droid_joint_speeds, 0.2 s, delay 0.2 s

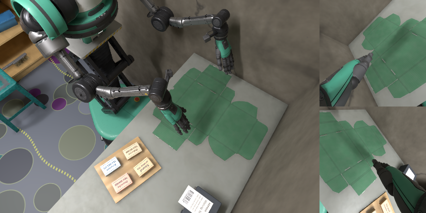R joints 45 8 -20 81 22 -102 2, 550 -130 964, -33 -11 -94, 89 30 -34, 29, tips 56 103 75, 26 141 101, 5 154 102, -18 145 97, -39 121 88. L joints 41 12 -2 84 13 -105 -4, 548 267 963, -34 4 -94, -94 8 34, 28, tips 55 -104 74, 26 -141 100, 5 -151 105, -18 -145 98, -40 -121 87. Torso joints 323. Base. Camera 751 -452 1755, -28 38 -88, 80 60 1

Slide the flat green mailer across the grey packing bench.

[0.15, -0.03, -0.24, -0.73, 0.14, 0.47, -0.09, 0.70, 0.000, 0.000, 0.000, 0.000, 0.000, 0.000, 0.000, 0.000, 0.000, 0.000, 0.000, 0.000, 0.000, 0.000, 0.000, 0.19, 0.06, -0.03, -0.85, -0.01, 0.50, -0.23, 0.69, 0.000, 0.000, 0.000, 0.005, -0.006, -0.006, 0.000, 0.000, 0.000, 0.000, 0.000, 0.000, 0.000, 0.000, 0.000, -0.003, 0.000, 0.000, 0.00]
